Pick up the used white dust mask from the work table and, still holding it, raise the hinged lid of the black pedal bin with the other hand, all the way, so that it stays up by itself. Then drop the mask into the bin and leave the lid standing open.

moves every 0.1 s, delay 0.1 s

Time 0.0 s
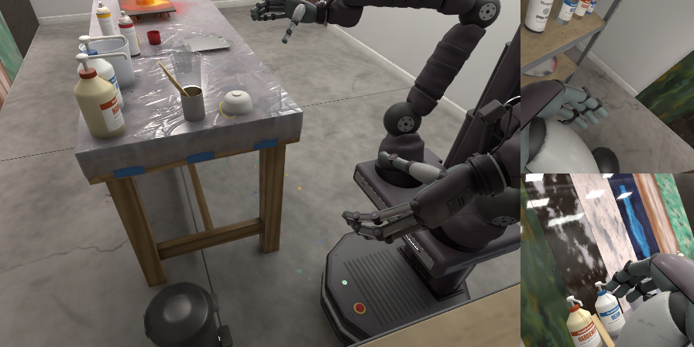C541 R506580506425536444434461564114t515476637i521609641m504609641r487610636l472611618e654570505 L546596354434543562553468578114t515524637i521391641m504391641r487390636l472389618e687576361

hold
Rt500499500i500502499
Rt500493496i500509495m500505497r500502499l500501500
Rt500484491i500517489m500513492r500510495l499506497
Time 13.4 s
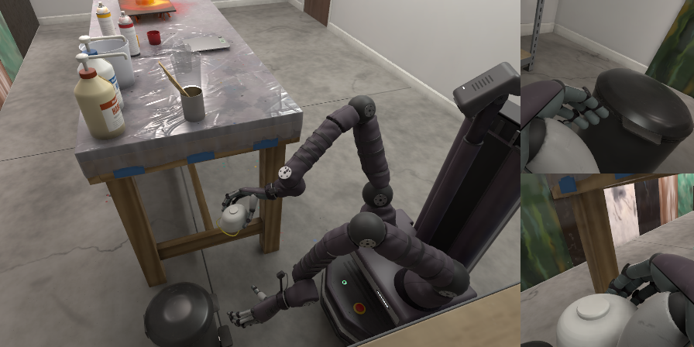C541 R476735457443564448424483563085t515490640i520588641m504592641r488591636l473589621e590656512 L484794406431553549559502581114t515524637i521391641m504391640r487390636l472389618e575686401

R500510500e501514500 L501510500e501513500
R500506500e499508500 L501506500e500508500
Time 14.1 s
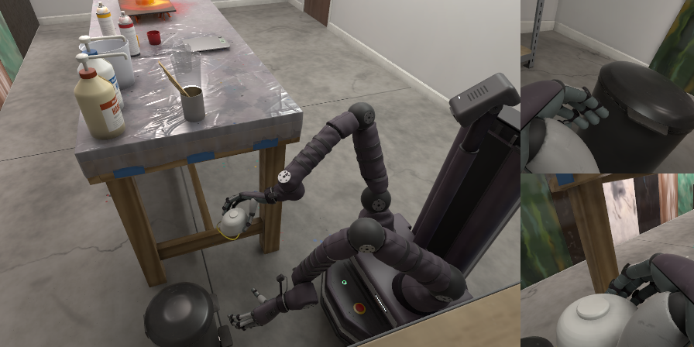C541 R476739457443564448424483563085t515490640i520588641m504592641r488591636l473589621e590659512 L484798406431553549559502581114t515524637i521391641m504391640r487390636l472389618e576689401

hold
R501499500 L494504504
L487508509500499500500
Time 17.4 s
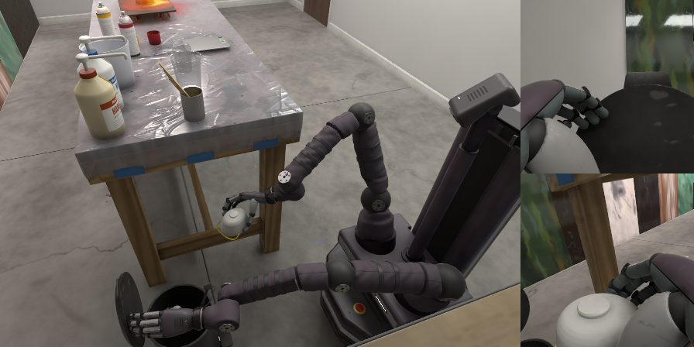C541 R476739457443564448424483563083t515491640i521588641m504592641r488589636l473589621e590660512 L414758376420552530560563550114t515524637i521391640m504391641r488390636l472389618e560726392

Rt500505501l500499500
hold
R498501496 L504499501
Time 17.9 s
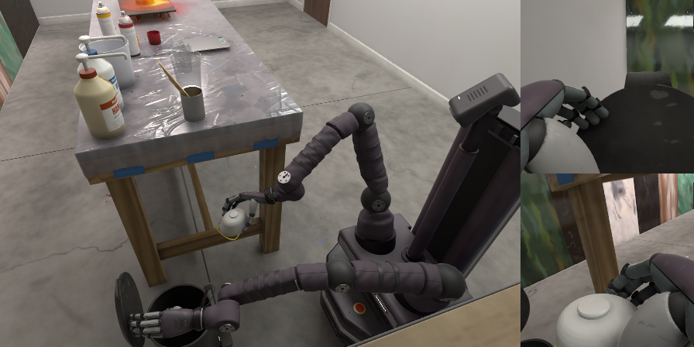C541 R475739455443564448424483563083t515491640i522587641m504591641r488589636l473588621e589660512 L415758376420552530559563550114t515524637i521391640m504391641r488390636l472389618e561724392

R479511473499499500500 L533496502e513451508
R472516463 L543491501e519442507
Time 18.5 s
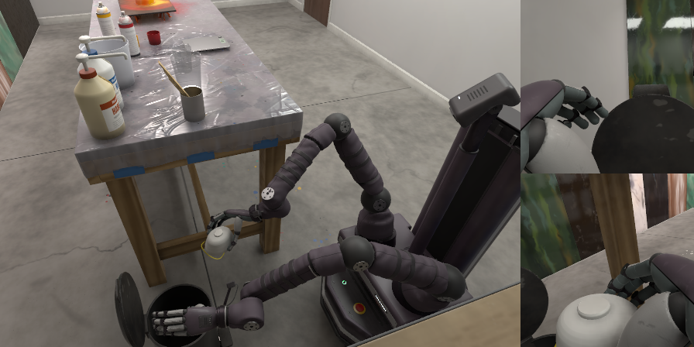C541 R459748436445564446422485561082t515491640i522587641m504591641r488589636l473588621e565671505 L437751375421553530560563549114t515524637i521391640m504391641r488390636l472389618e572694392

R460524449499498500500 L551462483499504496500
R461525450498498500500e453542470 L550461482499504496500
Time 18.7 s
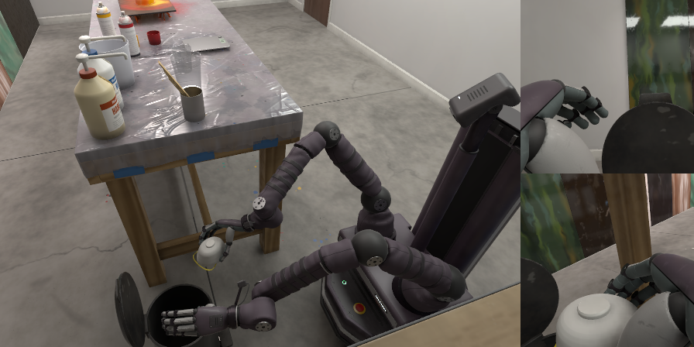C541 R453752428446564445422486560082t515491640i522587641m504591641r488589636l473588621e556677501 L446745372422554531562562547114t515524637i521391640m504391641r488390636l472389618e579685389

R462528451 L550461482499504496500
R464533453498498500500t501506501i499496500r500499500l500499500 L549461482499504496500
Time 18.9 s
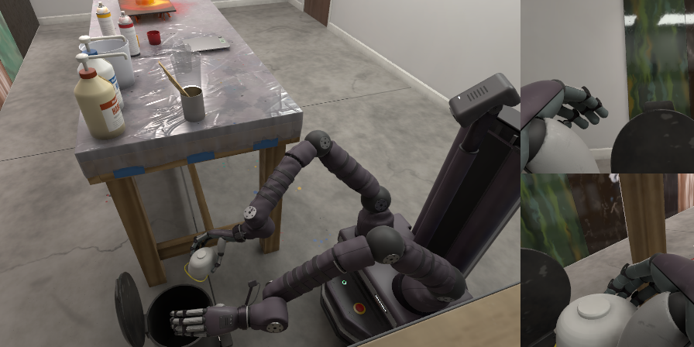C541 R446757419447563444421487560082t515491640i522587641m504591641r488589636l473588621e548684496 L454739369424556532565561546114t515524637i521391640m504391641r488390636l472389618e587677385

R466537456 L548462482499504496500
R469542461499498501500 L545464483499504497500
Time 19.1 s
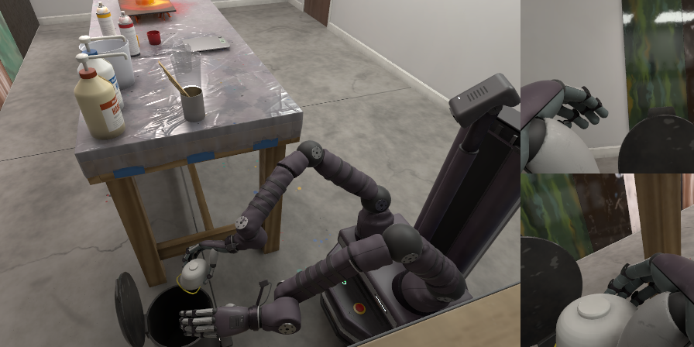C541 R440763412448563443420487559082t515492640i521587641m504591641r488588636l473587621e542691490 L462733366426558533567560544114t515524637i521391640m504391640r488390636l472389618e595671381

R473545465499498501500 L540469485499504497500
R478547471499498501500 L532475488e535482486
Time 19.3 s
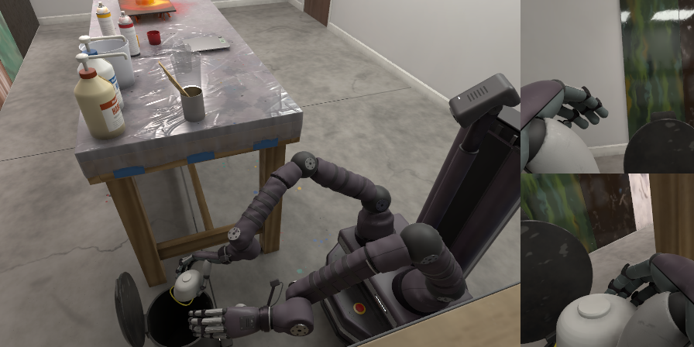C541 R435771405448563442419487558082t515492640i521588641m504591641r488588636l473587621e538699484 L469728363427560534569559542114t515524637i521391640m504391640r488390636l472389618e603666377

R483545477 L524481491499502498500
R488539483499499501500 L515488495
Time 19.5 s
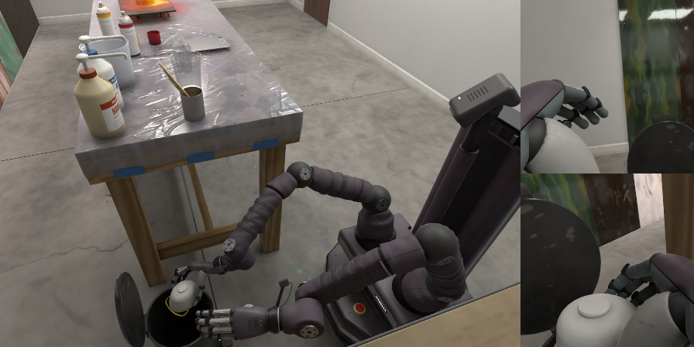C541 R432779401449563441419488557082t515492640i521588641m504591641r488588636l473587621e534706479 L474724361428561535570559541114t515524637i521391640m504391640r488390636l472389618e608664375

R492530489 L508493497
R496519494
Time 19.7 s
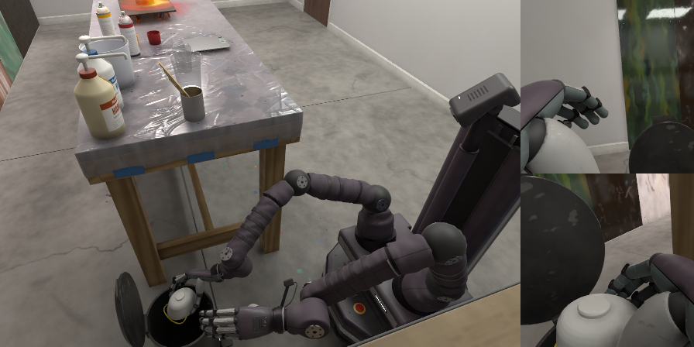C541 R430785398449562440419487557082t515492640i521587641m504591641r488588636l473587621e533711476 L476723361429561535570559540114t515524637i521391640m504391640r488390636l472389618e610663375

R498510497
hold
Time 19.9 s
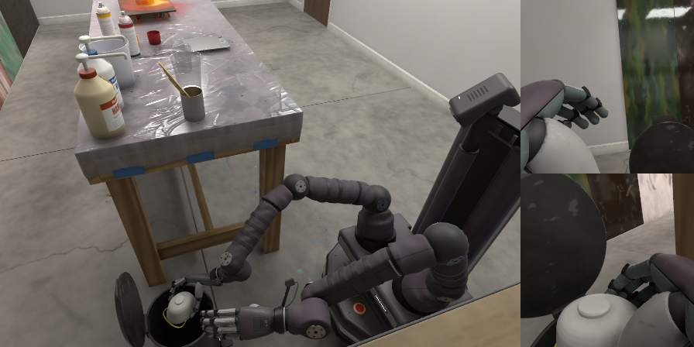C541 R429787398449562440419487557082t515492640i521587641m504591641r488588636l473587621e532713475 L476723360429561535570559540114t515524637i521391640m504391640r488390636l472389618e611663375

R500500500
hold
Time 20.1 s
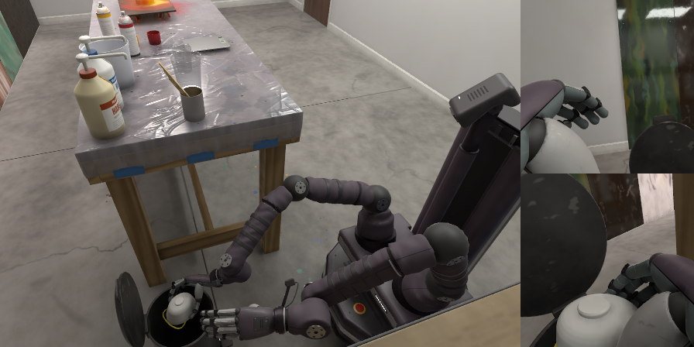C541 R429787398449562440419487557082t515492640i521587641m504591641r488588636l473587621e532714474 L476723360429561535570559540114t515524637i521391640m504391640r488390636l472389618e611663375

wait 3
R500499501 L500499501
hold
hold
Rt500502500i500498500
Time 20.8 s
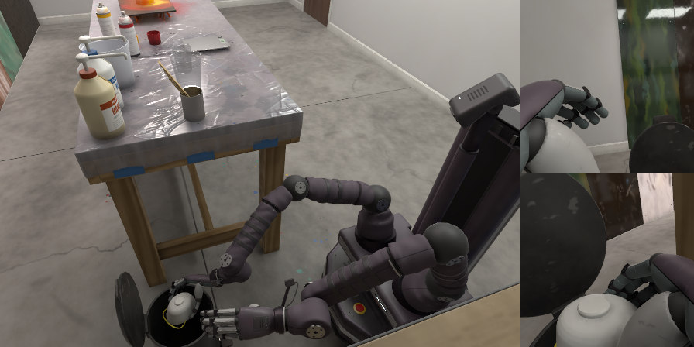C541 R429787398449562440419487557081t515492640i521587641m504591641r488588636l473587621e532713475 L476723361429561535570559540114t515524637i521391640m504391640r488390636l472389618e611663375

Rt500499500i500500501m500501500
Rt500498500i500502500m500502500r500502500l500502500
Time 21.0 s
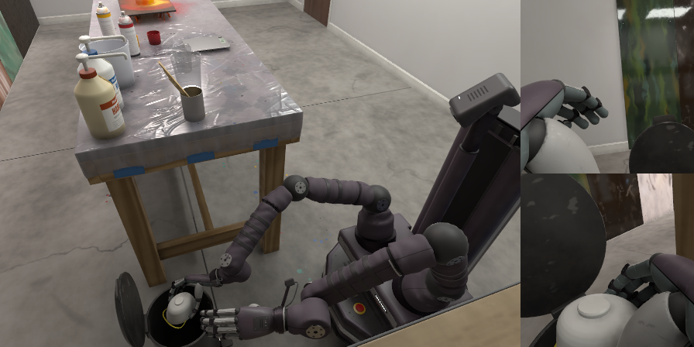C541 R429787398449562440419487557083t515491640i521588641m504591641r488588636l473587621e532713475 L476723361429561535570559540114t515524637i521391640m504391640r488390636l472389618e611663375

Rt500496500i500504500m500505500r500505500l500505500
Rt500490499i500514499m500511499r500515500l500515500
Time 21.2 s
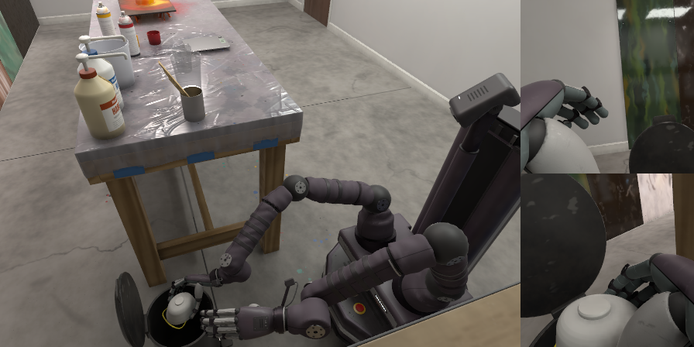C541 R429787398449562440419487557087t515489640i521590641m504593641r488590636l473589621e532713475 L476723361429561535570559540114t515524637i521391640m504391640r488390636l472389618e611663375

Rt500486497i500520499m500516499r500520500l500518499
Rt500490498r500514500
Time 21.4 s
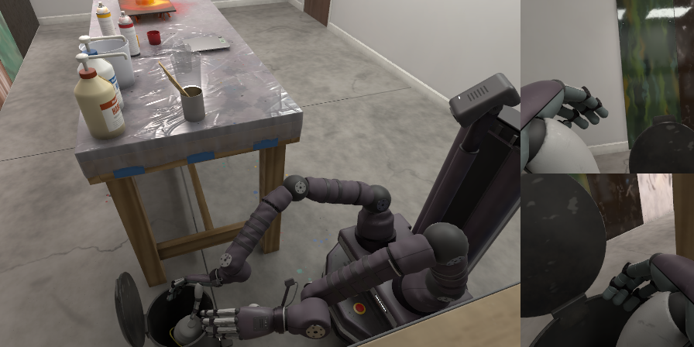C541 R429787398449562440419487557107t515481639i521603641m504603641r488603636l473603621e532713475 L476723361429561535570559540114t515524637i521391640m504391640r488390636l472389618e611663375

Rr500507500
R502495502t500499500i500501500m500502500l500503499
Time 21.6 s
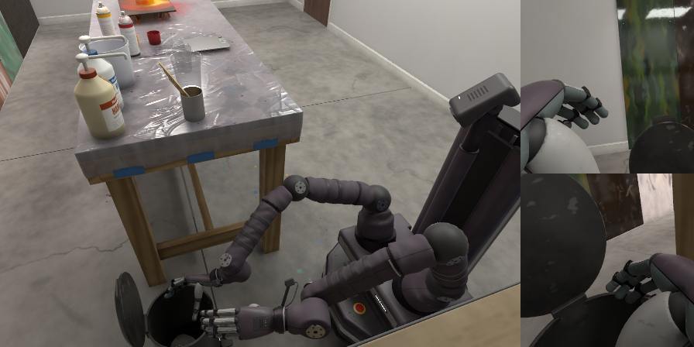C541 R429787398449562440419487557114t515476638i521609640m504609640r488609636l472607620e532713475 L476723361429561535570559540114t515524637i521391640m504391640r488390636l472389618e611663375

R505489505l500503499
R509479511l500503499
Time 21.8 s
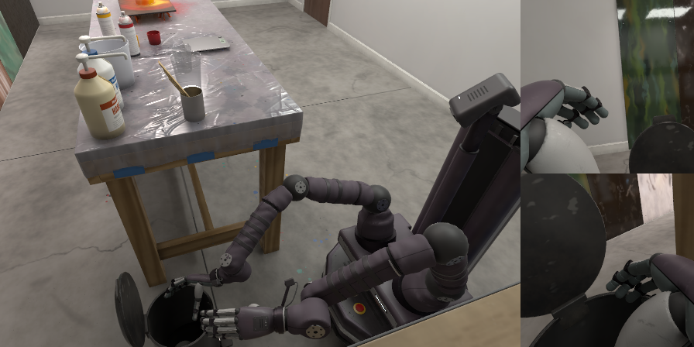C541 R430786398449562440419487557114t515476637i521609640m504609640r488610636l472610619e533712475 L476723361429561535570559540114t515524637i521391640m504391640r488390636l472389618e611663375

R513470516e507475521
R517460521500499500500
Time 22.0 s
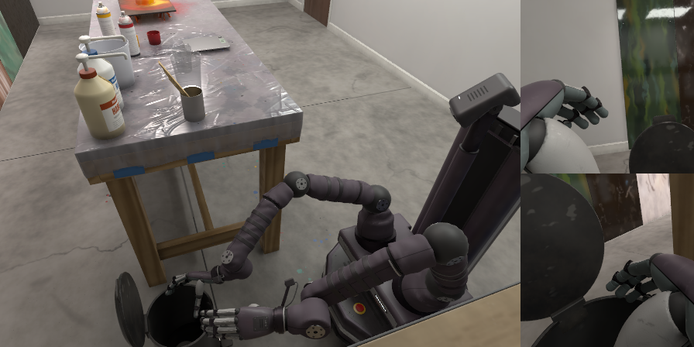C541 R432782401448562440419487557114t515476637i521609641m504609640r488610636l472611618e534708478 L476723361429561535570559540114t515524637i521391640m504391640r488390636l472389618e611663375

R521452524
R523447527
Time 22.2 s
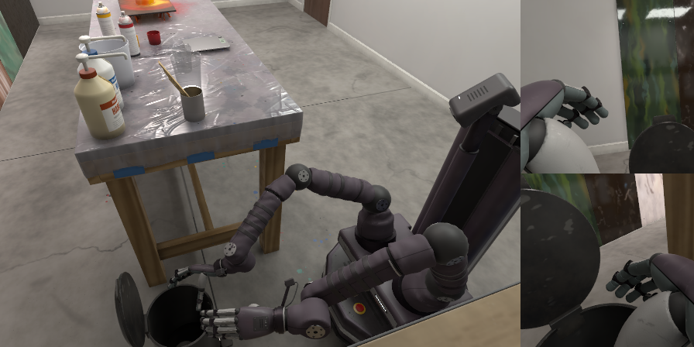C541 R435775405449562440419487557114t515476638i521609641m504609640r488610636l472611618e536702484 L476723361429561535570559540114t515524637i521391640m504391640r488390636l472389618e611663375

R524445528
R523448527
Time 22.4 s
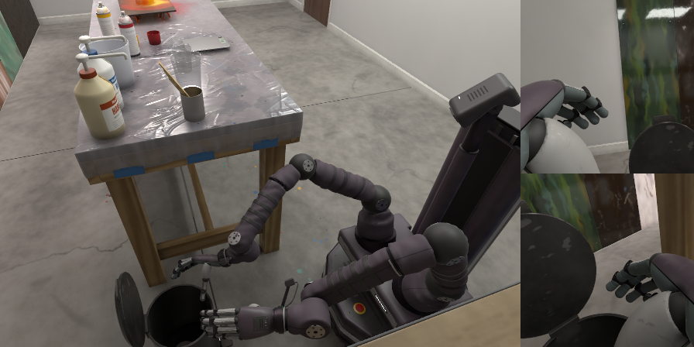C541 R439765409449562440418487556114t515476638i521609641m504609640r488610636l472611618e541694489 L476723361429561535570559540114t515524637i521391640m504391640r488390636l472389618e611663375

R521454524
R517463519
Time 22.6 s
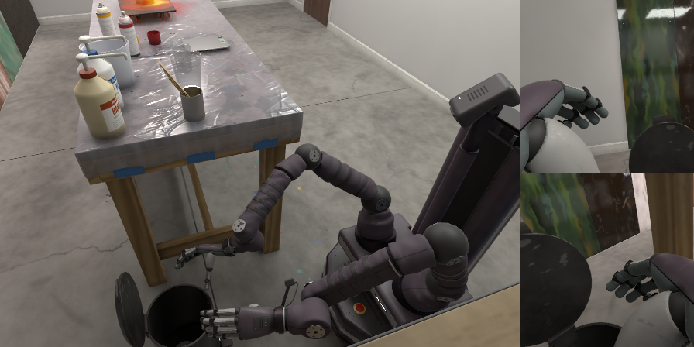C541 R443757413449562440418487556114t515476638i521609641m504609640r488610636l472611618e546687493 L476723361429561535570559540114t515524637i521391640m504391640r488390636l472389618e611663375

R512472514
R508482509
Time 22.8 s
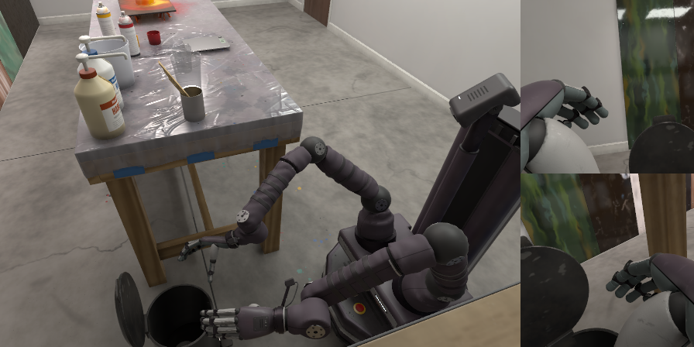C541 R445752416449562440418487556114t515476638i521609641m504609640r488610636l472611618e549683495 L476723361429561535570559540114t515524637i521391640m504391640r488390636l472389618e611663375

R504490505
hold
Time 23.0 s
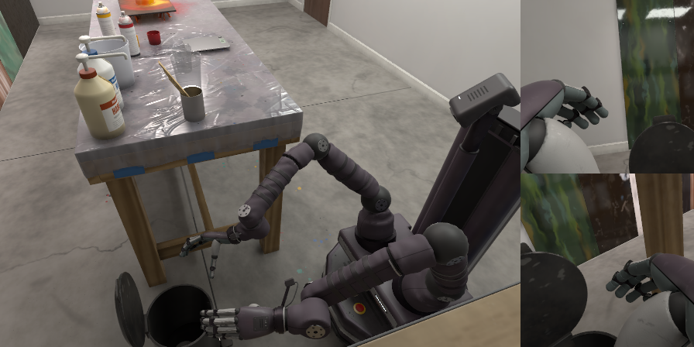C541 R446750417449562440418487556114t515476638i521609641m504609640r488610636l472611618e551681496 L476723361429561535570559540114t515524637i521391640m504391640r488390636l472389618e611663375

hold
R501499500500500501500
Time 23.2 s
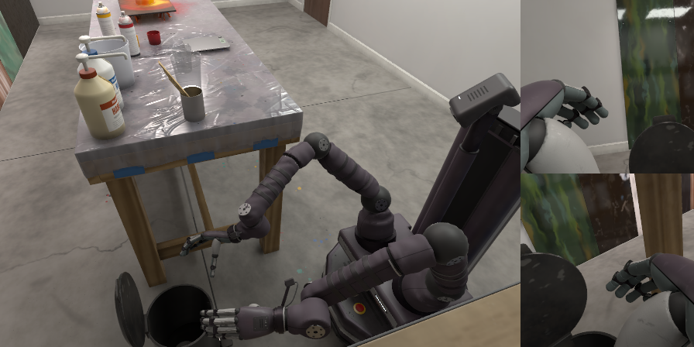C541 R446750417449562440418487556114t515476638i521609641m504609640r488610636l472611618e551681497 L476723361429561535570559540114t515524637i521391640m504391640r488390636l472389618e611663375

hold
R501499500
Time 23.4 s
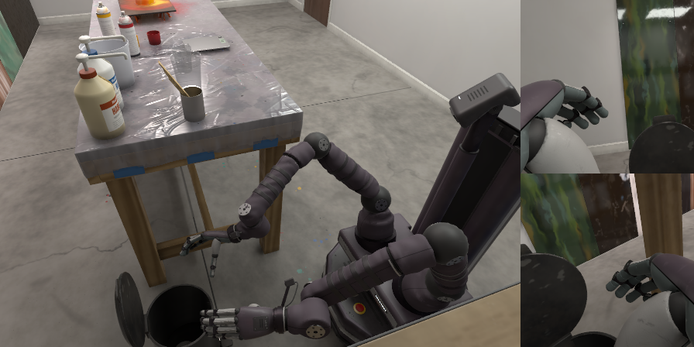C541 R446750417449562440418487556114t515476638i521609641m504609640r488610636l472611618e551681497 L476723361429561535570559540114t515524637i521391640m504391640r488390636l472389618e611663375

hold
hold
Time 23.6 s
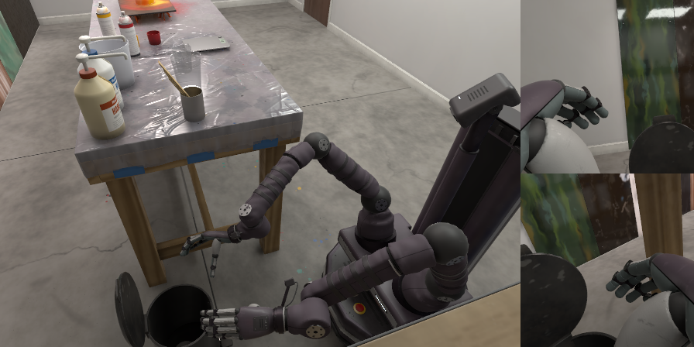C541 R446750417449561440418487556114t515476638i521609641m504609640r488610636l472611618e551681497 L476723361429561535570559540114t515524637i521391640m504391640r488390636l472389618e611663375

hold
hold
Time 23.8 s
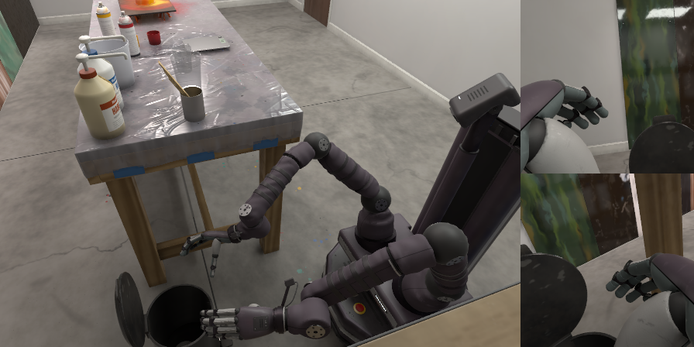C541 R446750417449561440418487556114t515476638i521609641m504609640r488610636l472611618e551681497 L476723361429561535570559540114t515524637i521391640m504391640r488390636l472389618e611663375

hold
hold
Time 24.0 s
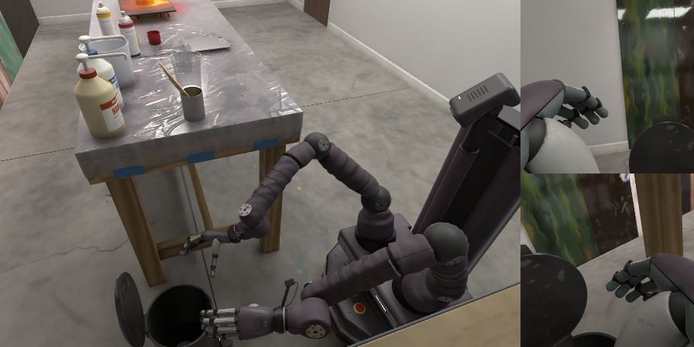C541 R446750417449561440418487556114t515476638i521609641m504609640r488610636l472611618e551681497 L476723361429561535570559540114t515524637i521391640m504391640r488390636l472389618e611663375

hold
hold
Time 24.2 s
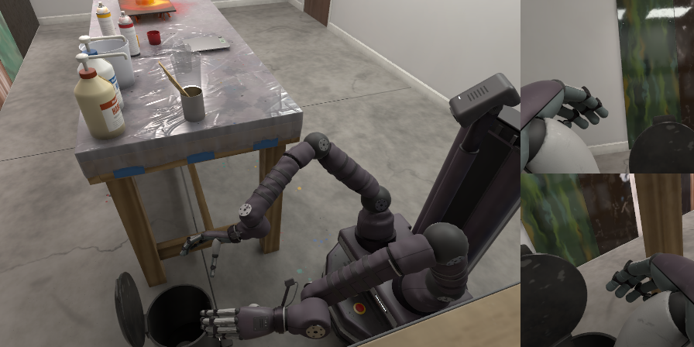C541 R446750417449561440418487556114t515476638i521609641m504609640r488610636l472611618e551681497 L476723361429561535570559540114t515524637i521391640m504391640r488390636l472389618e611663375

done
